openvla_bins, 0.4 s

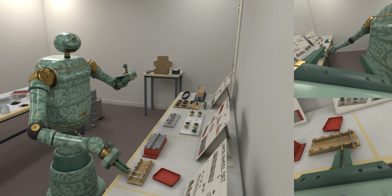R -99 357 1068, 81 58 -12, -33 27 -90, 8. L -207 -110 1473, -42 33 -85, -87 13 48, 110. Base. Camera 1469, -1 -96 -28

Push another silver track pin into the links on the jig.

128 119 127 128 128 128 0 128 128 128 128 128 128 255 128 128 128
